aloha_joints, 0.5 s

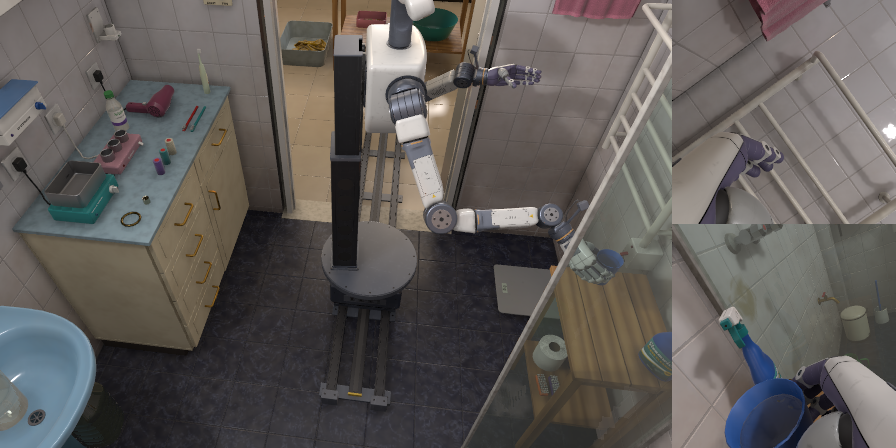R joints 19 36 -8 80 -18 -54 132, 665 -551 906, 86 -8 -51, -9 -100 1, 56, tips 15 9 124, 21 80 125, 4 80 125, -13 79 122, -27 83 109. L joints 5 19 -21 137 -6 -37 115, 510 77 1151, 55 -83 12, -83 -56 -8, 96, tips 15 12 123, 21 -106 124, 4 -106 125, -13 -107 122, -28 -104 102. Torso joints 728. Base. Camera -102 -1461 2054, -2 68 -73, 100 3 -1
[0.083, 0.336, -0.362, 2.386, -0.107, -0.646, 2.005, 1.00, 0.015, 0.012, 0.123, 0.021, -0.106, 0.124, 0.004, -0.106, 0.125, -0.013, -0.107, 0.122, -0.028, -0.104, 0.102, 0.332, 0.622, -0.133, 1.395, -0.319, -0.951, 2.312, 0.58, 0.015, 0.009, 0.124, 0.021, 0.080, 0.125, 0.004, 0.080, 0.125, -0.013, 0.079, 0.122, -0.027, 0.083, 0.109, 0.728, 0.000, 0.000, 0.000]

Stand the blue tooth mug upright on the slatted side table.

[0.080, 0.337, -0.361, 2.387, -0.107, -0.644, 2.006, 1.00, 0.015, 0.012, 0.123, 0.021, -0.106, 0.124, 0.004, -0.106, 0.125, -0.013, -0.107, 0.122, -0.028, -0.104, 0.102, 0.436, 0.518, -0.175, 0.918, -0.542, -0.537, 2.481, 0.43, 0.016, 0.028, 0.122, 0.021, 0.069, 0.124, 0.004, 0.075, 0.124, -0.013, 0.077, 0.122, -0.027, 0.083, 0.109, 0.729, 0.000, 0.000, 0.000]
